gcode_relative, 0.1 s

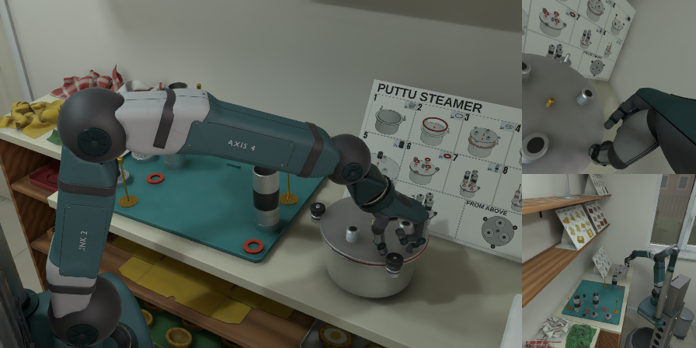R 579 -134 136, 0 0 -100, 96 -28 0, 19, tips 19 24 124, 15 71 125, 7 43 74. Base. Camera 60 -690 781, 35 75 -56, 90 -43 -2

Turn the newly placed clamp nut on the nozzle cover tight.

G91 G1 X-4.2 Y1.8 Z-0.6 A0.0 B0.0 C0.0 S17.6
M100 (thumb) -2.3 -2.8 0.3
